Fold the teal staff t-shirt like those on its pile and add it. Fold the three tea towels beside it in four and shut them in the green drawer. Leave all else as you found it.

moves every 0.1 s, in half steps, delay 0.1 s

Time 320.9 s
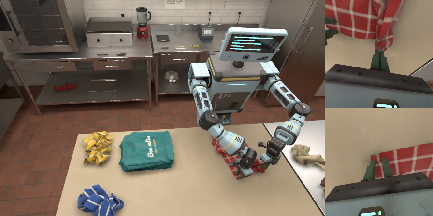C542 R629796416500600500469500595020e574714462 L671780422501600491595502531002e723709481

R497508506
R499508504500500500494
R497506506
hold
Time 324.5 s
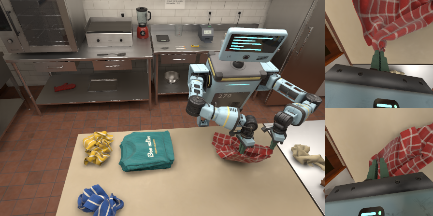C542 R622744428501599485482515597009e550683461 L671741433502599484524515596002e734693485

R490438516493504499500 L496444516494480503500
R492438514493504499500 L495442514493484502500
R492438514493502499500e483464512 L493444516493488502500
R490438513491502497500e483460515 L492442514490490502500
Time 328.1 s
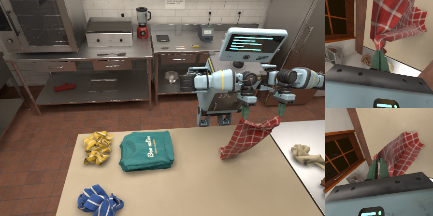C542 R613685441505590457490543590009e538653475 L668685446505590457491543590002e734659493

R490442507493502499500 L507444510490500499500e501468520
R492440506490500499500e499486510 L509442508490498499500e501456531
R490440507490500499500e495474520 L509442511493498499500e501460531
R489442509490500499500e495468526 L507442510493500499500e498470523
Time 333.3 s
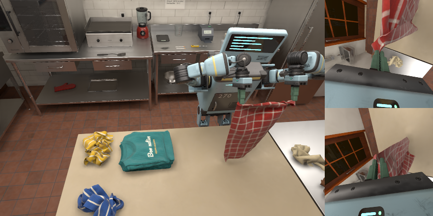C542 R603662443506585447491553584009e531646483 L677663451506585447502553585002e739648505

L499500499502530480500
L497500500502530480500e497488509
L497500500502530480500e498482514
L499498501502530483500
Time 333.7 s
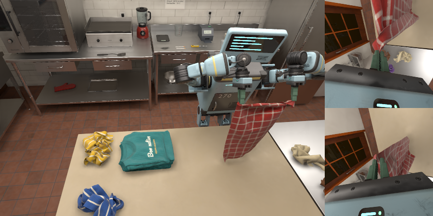C542 R603663443505585447491553584009e531646483 L677663451506585447529549582002e739647505

L500498500502530483500
R500500500 L501500499502530480500
L499500499502530480500
L497500500502530480500
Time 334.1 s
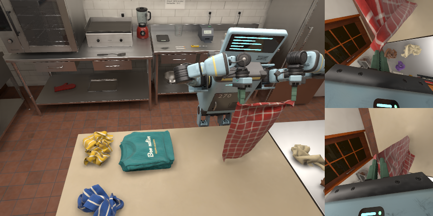C542 R603662443506585447491553584009e531646483 L677662451506585447554542573002e739647506

L499500501501528482500
L500500500501528482500
L501500499502530480500e501500501
L501500499504530482500
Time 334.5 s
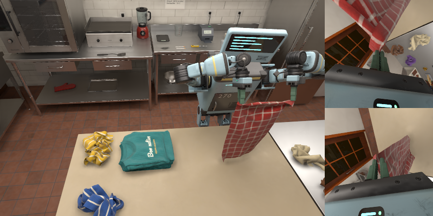C542 R603662443506585447491553584009e531646483 L676662451506584447574532559002e738647505

L501500501504530482500
L501500501502530480500
L501500501502530480500
L503500500502530480500
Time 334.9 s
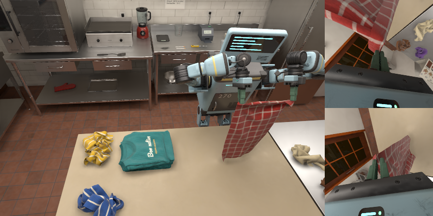C542 R603662443506585447491553584009e531646483 L676662451505585447590519540002e739647505

L503500500504530479500
L503500500504528479500
L504500501502528477500
L504500501501530479500e503500503
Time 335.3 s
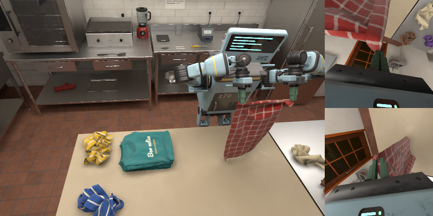C542 R603662443506585447490553584009e531646483 L676662451505585447598505518002e738648504

L504502501502530480500
L506502500504528479500
L506500500504528479500e500490508
L507500501504524482500e502484516
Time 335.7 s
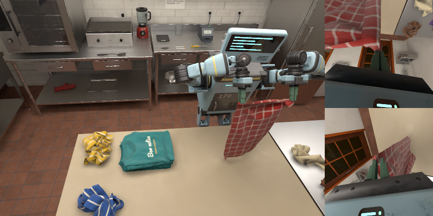C542 R603662443507585448490553584009e531646483 L675662451505585447599491495002e738648504

L507500501502516486500
L507504501
L507500501500502494500
hold
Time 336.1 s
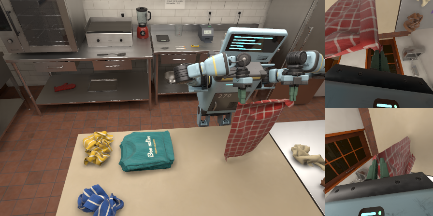C542 R604662443507585448490553584009e531646483 L675663451504585447597483481002e738646506

hold
hold
hold
hold
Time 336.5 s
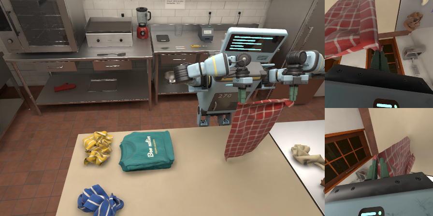C542 R603662443507585448490553584009e531646483 L675662451504584447597483481002e738646506

hold
L508500500501496499500
L503500500501488501500e497494503
R491500497500504503500 L497502500500482506500
R489500497 L494502500499478507500
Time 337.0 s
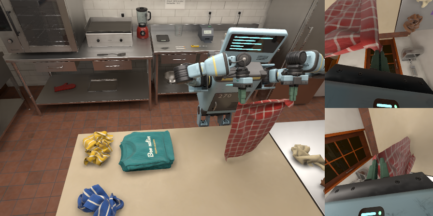C542 R603662443507585448490553584009e531646483 L675662451505585447598485485002e738646506

R491500497499504504500 L493500499500480508500
L497500500502486504500
hold
L503500500500498500500
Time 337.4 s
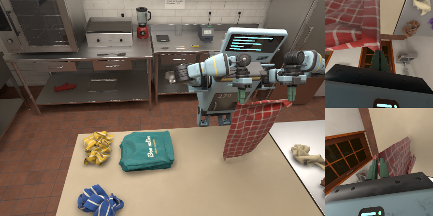C542 R602663443505585447491553584009e531646483 L673663450507585448599490497002e736645505

hold
hold
hold
B497497500
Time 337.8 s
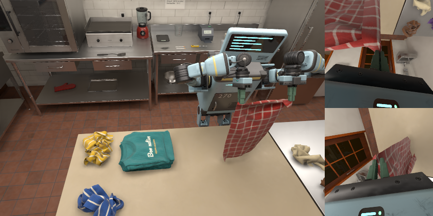C542 R602663443504585447491553584009e531646483 L673662450507585448599490496002e736645505

B491492500
B483486500
B475479500
B469474500
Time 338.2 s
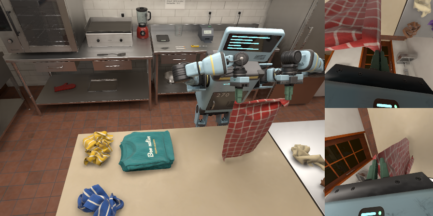C542 R598663447504585448491553585009e527646487 L669663454507585448599490496002e732645508

B465471500
B461468499
B460466499
B461467500
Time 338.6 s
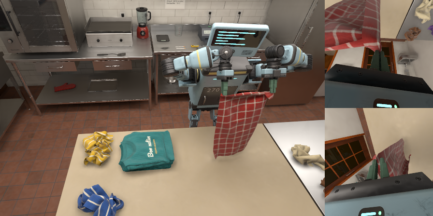C542 R582663462504585447491553584009e513646501 L653663469507585448599490496002e718645522

B462468500
B465471500
B470475500
B476480500
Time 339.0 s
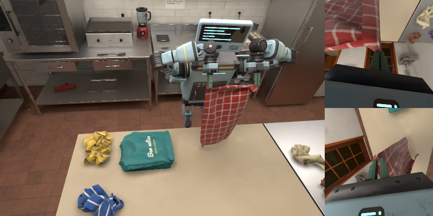C542 R566662477504585447491553584009e497646516 L637662485507585448599490496002e702645537

B483486500
B491492500
hold
hold
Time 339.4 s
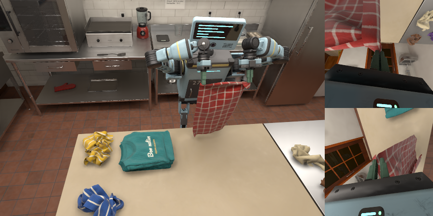C542 R560662483505585447491553584009e489646523 L631662491507585447599490496002e694645545

hold
hold
hold
hold
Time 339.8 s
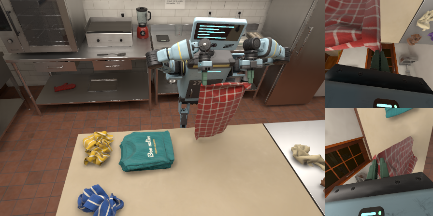C542 R561663482504585447491553584009e490646523 L632662490507585448599490496002e695645544

hold
hold
R500500500500500500500 L500500500500500500500
hold
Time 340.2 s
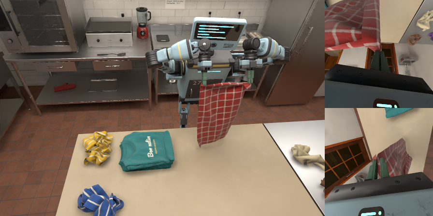C542 R561663482504585447491553584009e489646523 L632662490507585448599490496002e694645545

hold
hold
hold
hold
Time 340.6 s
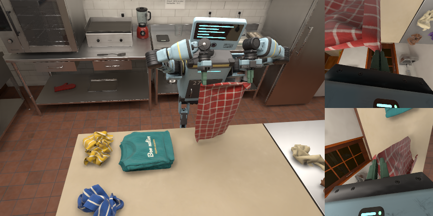C542 R561662483505585447491553584009e489646523 L631662490506585447599490496002e694645545

hold
hold
hold
hold
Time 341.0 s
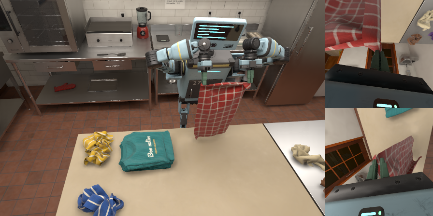C542 R561662483505585447491553584009e489646523 L631662490506585447599490496002e694645545

hold
hold
hold
hold
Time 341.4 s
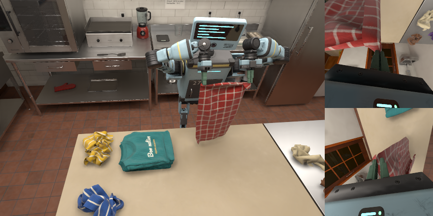C542 R561662483505585447491553584009e489646523 L631662490506585447599490496002e694645545

hold
hold
hold
hold
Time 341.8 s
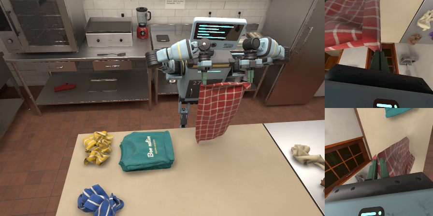C542 R561662483505585447491553584009e489646523 L631662490506585447599490496002e694645545

hold
hold
hold
hold
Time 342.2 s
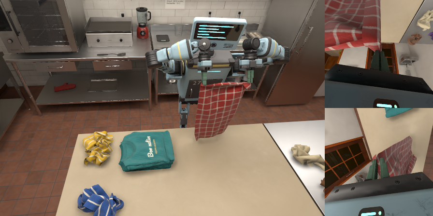C542 R561662483505585447491553584009e489646523 L631662490506585447599490496002e694645545

hold
hold
hold
hold
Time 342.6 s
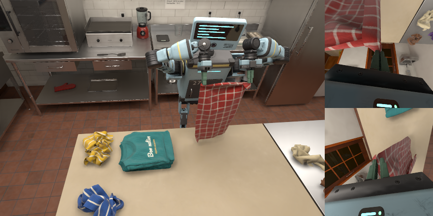C542 R561662483505585447491553584009e489646523 L631662490506585447599490496002e694645545

hold
hold
hold
hold
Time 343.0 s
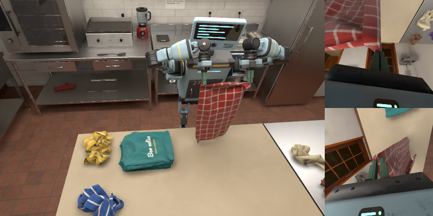C542 R561662483505585447491553584009e489646523 L631662490506585447599490496002e694645545

hold
hold
hold
hold
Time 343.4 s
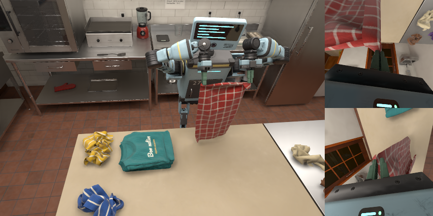C542 R561662483505585447491553584009e489646523 L631662490506585447599490496002e694645545

hold
hold
hold
R498500514501500501500 L499500516503498500500
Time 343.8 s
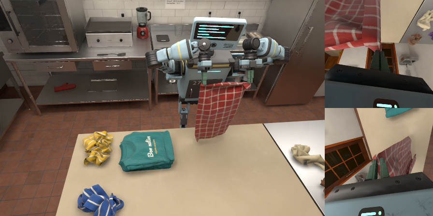C542 R561662483505585447491553584009e489646523 L631662490506585447599490496002e694645545

R495502531507500501500 L497502533507498501500
R494502550511500503500 L493502551511500503500
R495504564516500501500 L492504564516500501500
R495508567521500501500 L490508568521498501500
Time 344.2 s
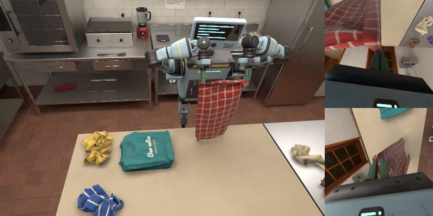C542 R560663491504588453490548587009e489645524 L630663498505588453599491495002e695644546

R493514560526500502500e497492509 L490514560526498505500
R497526533523500502500e499502499 L494526533521500504500
R500538503514500502500 L500538503514500502500
R504546476 L502546474
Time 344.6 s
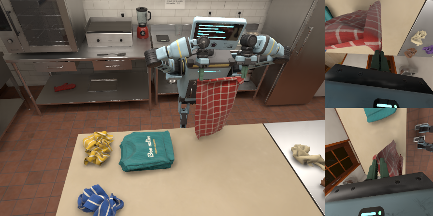C542 R560667501504594467490533594009e488644525 L629667509504594467600494494002e695644546

R505546457497500500500 L506548456499500499500e508524486
R506538448491500497500 L507540446493502499500e504520487
R506530442490500499500 L506530442489500500500e502520486
R508526439490500499500 L506524439487500499500e503516489
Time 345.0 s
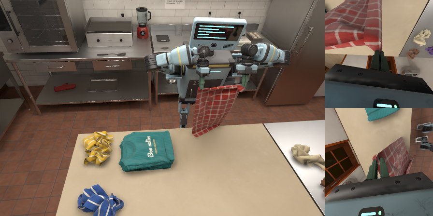C542 R561677491504594465490535593009e488650521 L630677498504594466600494494002e696649542

R508526436489500497500 L507526438489500497500
R506532439490500499500 L507532438490500499500
R506532442490500499500 L506532442492500500500
R508534445490500499500 L506534445493500499500
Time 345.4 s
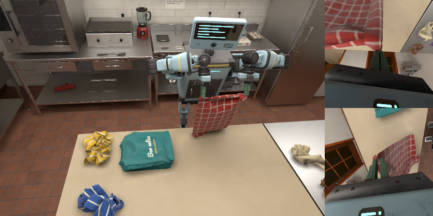C542 R562683477505591458490542590009e489655517 L631683485505591458600493495002e696653539

R507538446492500500500e504520487 L507536446493500499500
R506540448494500500500e505518489 L507540446493500499500
R506540448493500499500e507520487 L506542448492500500500
R507540449493500499500e508522486 L506542450492500500500
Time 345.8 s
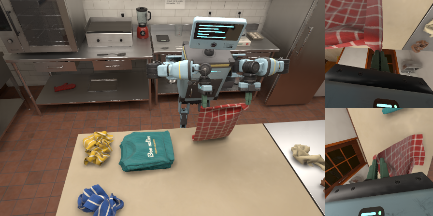C542 R564691465505588453491547588009e490660514 L632691473505588454600492496002e695658535

R506546450494500500500e507528484 L506546450494500500500
R507540452493500499500e507524487 L506540450493500499500
R506544450493500499500e505524489 L504542452493500499500
R504548452493500499500 L504548452494500500500
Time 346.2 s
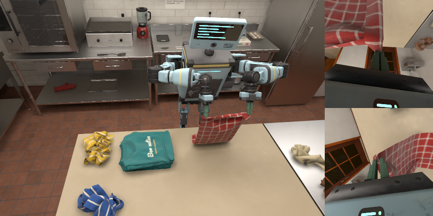C542 R565703453505586449491551585009e493666510 L634703460506586449600491496002e694666531

R506542453493500499500 L506544450493500499500
R507544452493498499500 L507544452493500499500
R507546452492498500500 L506544453492500500500
R506546453492500500500 L503546453492500500500
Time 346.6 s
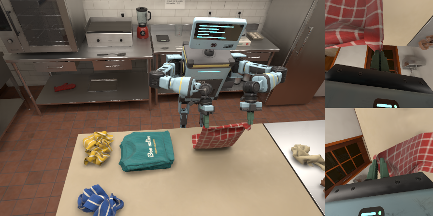C542 R566712443506583445491555583009e494671508 L635712451506583445599490496002e693670528

R506544453491500497500 L506546453493500499500
R506546453491500497500 L506546453493500499500
R506548456493500499500e514524491 L505548455492500500500
R506548456493500499500e518522490 L505548455492500500500
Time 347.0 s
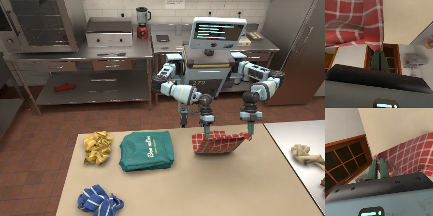C542 R567722433507580440491560579009e498678505 L636722440507580440599490497002e690676525

R506548456492500500500 L506548456493500499500
R506550456492500500500 L505548457493502499500
R506546456491500497500 L503546456490500499500
R506550459493500499500 L503550456492500500500
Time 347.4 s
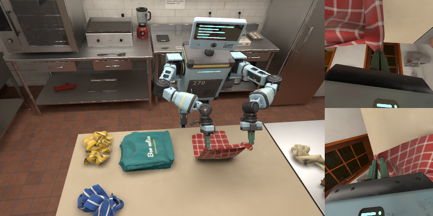C542 R568733423507576435492565576009e502684502 L637733430507576436599489497002e687683522

R503550459493500499500 L505550457493500499500
R506550459493500499500 L506550459493500499500
R506550459494500500500 L505552460494500500500
R505552460494500500500 L505552460494500500500
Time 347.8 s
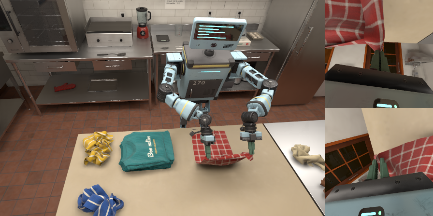C542 R569744413507573432492569572009e508692501 L638744421507573432599488498002e682691519

R505552460493500499500 L505552460493500499500
R506554462e540532499 L503552462
R505554463496500499500e545532499 L503552462494500500500
R505552463493500499500 L505552460493500499500
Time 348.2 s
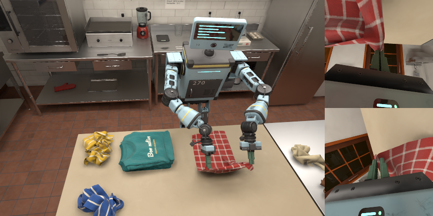C542 R570756404508570429492571570009e516700499 L639756412507570429599488498002e674699516

R505552466 L505552463
R505542472496500499500 L502542472496500499500
R502528480 L502530480
R501514490 L501516490497500500500
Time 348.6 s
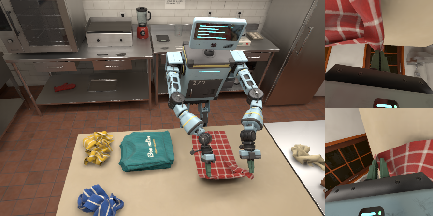C542 R571767397508567427493574567009e527708500 L640767405508568427599487498002e663707515

R500504497
hold
hold
hold
hold
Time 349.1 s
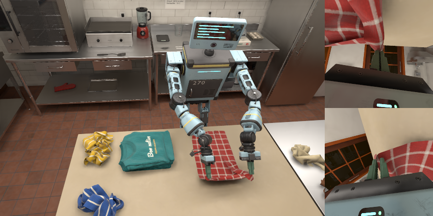C542 R571768396508567426493574567009e529710501 L640768404508567426599487499002e660709515

hold
L501500499
hold
L500500500
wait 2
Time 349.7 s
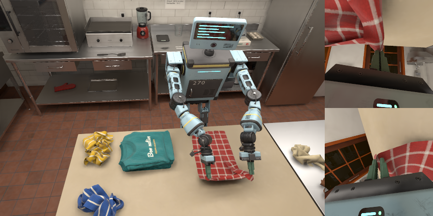C542 R571768396508567426493574567009e529710501 L640768404508567426599487499002e660709515

hold
B504500500
B516500500
B532500500
B545500500
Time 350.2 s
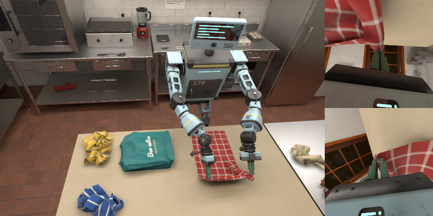C542 R571767395508567426493575566009e530710498 L640767402508566426599487499002e660709512

B551500500
B550500500
B543500500
B530500500
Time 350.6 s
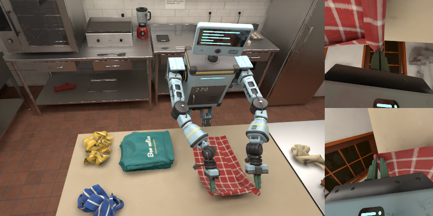C542 R573768372508567427493574567009e532710477 L643768380508567426599487499002e662709491

B514500500
hold
hold
hold
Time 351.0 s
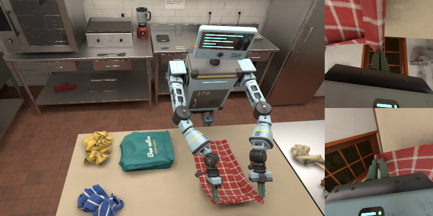C542 R574768364508567427493574567009e533710469 L643768371508567426599487499002e663709482

hold
hold
hold
hold
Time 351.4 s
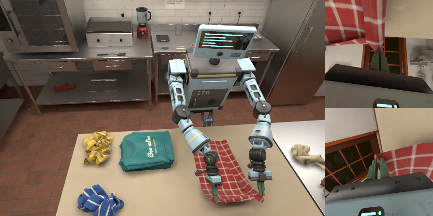C542 R574768365508567426493574567009e533710469 L643768372508567426599487499002e663709483

hold
hold
hold
B507500500
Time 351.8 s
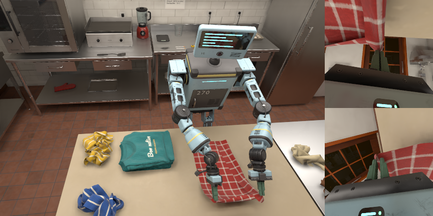C542 R574768365508567426493574567009e533710469 L643768372508567426599487499002e663709483

B521499500
B534498501
B538498501
B530499500
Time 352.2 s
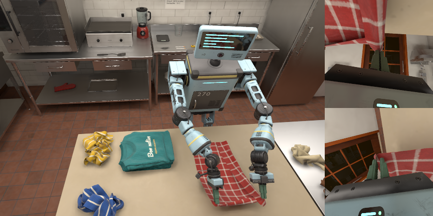C542 R575767358508567426493574566009e533709461 L644767365508567426599487499002e664709475

B513500500
hold
hold
hold
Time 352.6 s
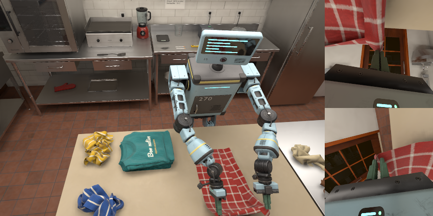C542 R576768348508567426493574567009e534710453 L645768356508567426599487499002e664709467

hold
hold
hold
hold
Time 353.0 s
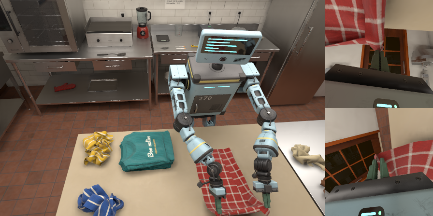C542 R576768349508567426493574567009e534710453 L645768356508567426599487499002e664709467

hold
hold
hold
hold
